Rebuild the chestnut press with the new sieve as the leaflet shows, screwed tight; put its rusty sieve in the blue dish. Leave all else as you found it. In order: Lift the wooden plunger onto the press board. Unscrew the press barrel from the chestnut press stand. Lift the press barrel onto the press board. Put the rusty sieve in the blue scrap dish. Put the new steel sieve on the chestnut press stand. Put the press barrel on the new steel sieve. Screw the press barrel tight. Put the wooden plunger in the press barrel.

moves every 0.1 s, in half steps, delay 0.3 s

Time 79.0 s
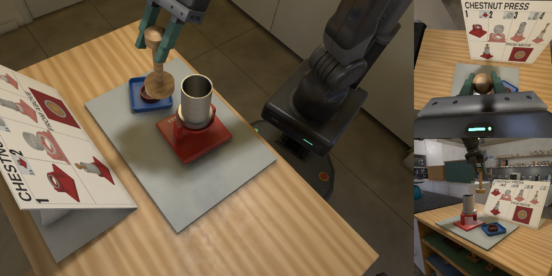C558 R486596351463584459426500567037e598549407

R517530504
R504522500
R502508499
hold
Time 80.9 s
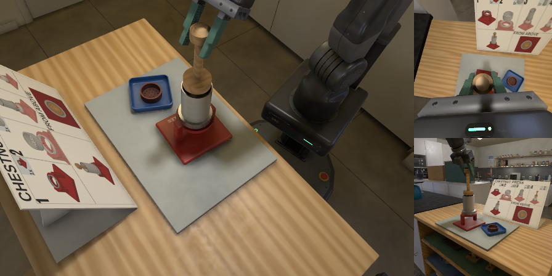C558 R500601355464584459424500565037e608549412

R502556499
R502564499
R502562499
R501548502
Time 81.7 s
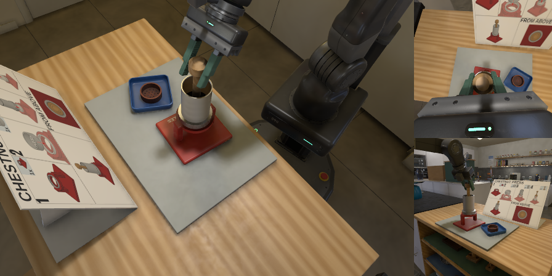C558 R500621355465584459424500565037e605549411

R500500500
hold
hold
R502500499500500500540
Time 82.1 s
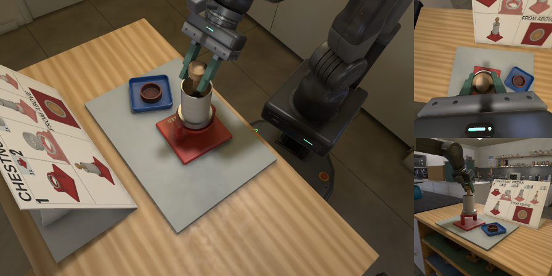C558 R500622355465584459424500565037e605549411

R502500499500500500540
R500500500500500500540
R500500500500500500540
R500500500500500500531
hold
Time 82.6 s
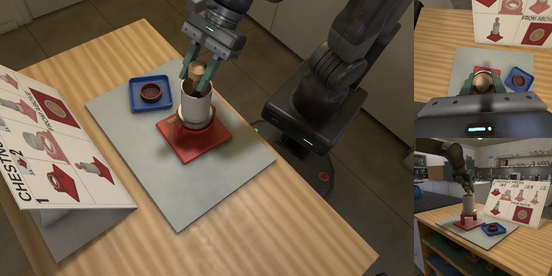C558 R500622355465584459424500565049e605549410

R504496502
R510478508
R516458518
R523438525
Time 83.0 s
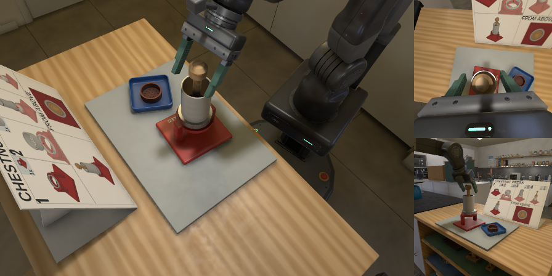C558 R500622355465584459424500565080e605549411

R527426530
R528422532
R527428530
R521446522
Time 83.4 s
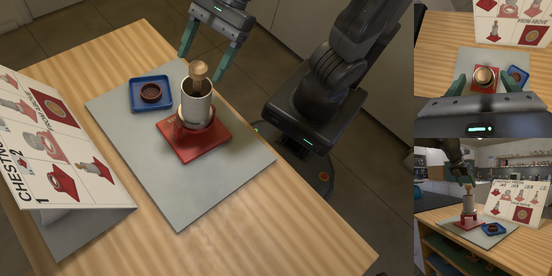C558 R504610360465584459424500565080e612550415

R513464513
R507480507
R502490503
R501496502
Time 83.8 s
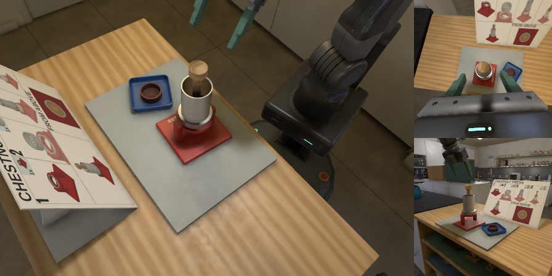C558 R509598365464584459424500565080e618551417

hold
R502500499
hold
hold
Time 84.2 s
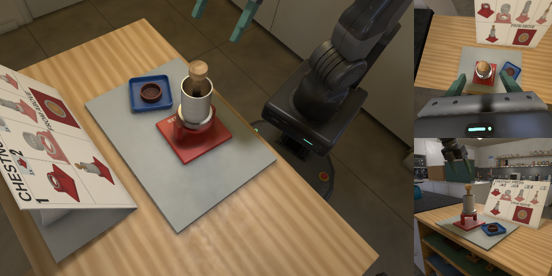C558 R509596366465584459424500565080e619551418

hold
hold
hold
hold
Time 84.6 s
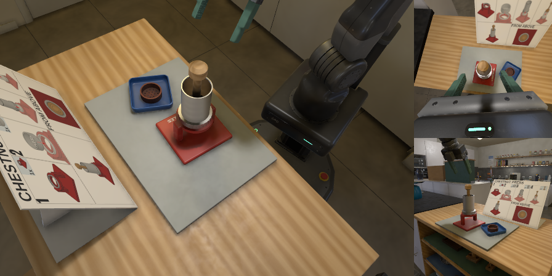C558 R509596365465584459424500565080e619551418

hold
hold
hold
hold
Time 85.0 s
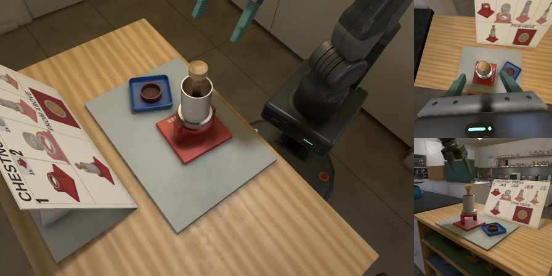C558 R509596365465584459424500565080e619551418

done
